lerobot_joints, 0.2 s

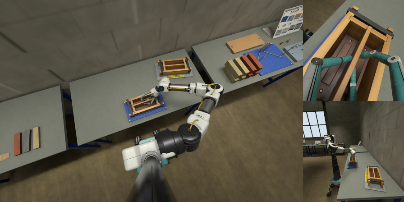R joints 63 56 -92 114 101 -46 39, 435 -70 75, -11 66 -75, 99 10 -6, 23, tips 0 -9 200, 20 9 199, -19 10 199. Torso joints 519. Base. Camera 29 -25 1155, 35 -10 -93, -28 -96 0
{"j1.pos": 63.2, "j2.pos": 56.5, "j3.pos": -91.7, "j4.pos": 114.4, "j5.pos": 100.8, "j6.pos": -45.5, "j7.pos": 38.6, "grip.pos": 13, "thumb_x.pos": 0.0, "thumb_y.pos": -9.4, "thumb_z.pos": 199.6, "index_x.pos": 19.7, "index_y.pos": 9.2, "index_z.pos": 199.1, "middle_x.pos": -19.4, "middle_y.pos": 10.0, "middle_z.pos": 199.5, "t1.pos": 518.5, "forward.pos": 0.0, "left.pos": 0.0, "turn_left.pos": 0.0}

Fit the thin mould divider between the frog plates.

{"j1.pos": 62.3, "j2.pos": 56.1, "j3.pos": -91.9, "j4.pos": 113.7, "j5.pos": 100.4, "j6.pos": -44.9, "j7.pos": 38.0, "grip.pos": 4, "thumb_x.pos": 0.0, "thumb_y.pos": 7.9, "thumb_z.pos": 193.2, "index_x.pos": 15.8, "index_y.pos": -4.6, "index_z.pos": 195.8, "middle_x.pos": -16.6, "middle_y.pos": -2.8, "middle_z.pos": 196.7, "t1.pos": 518.6, "forward.pos": 0.0, "left.pos": 0.2, "turn_left.pos": 0.0}
